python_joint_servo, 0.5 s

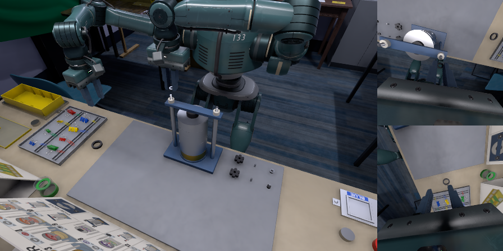R joints 123 55 -111 93 -71 94 -54, 473 -312 247, 1 1 -100, 100 0 1, 38. L joints 125 2 -97 83 -54 90 79, 380 -72 301, 0 0 -100, 0 -100 0, 15. Torso joints 348. Base. Camera 859 208 672, -64 -30 -70, -41 91 -2
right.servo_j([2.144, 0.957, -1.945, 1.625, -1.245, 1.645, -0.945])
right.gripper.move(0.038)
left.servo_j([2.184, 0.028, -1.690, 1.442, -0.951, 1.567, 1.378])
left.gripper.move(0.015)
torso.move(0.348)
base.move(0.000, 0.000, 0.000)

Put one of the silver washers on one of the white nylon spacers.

left.servo_j([2.167, 0.026, -1.703, 1.436, -0.966, 1.557, 1.367])
left.gripper.move(0.000)
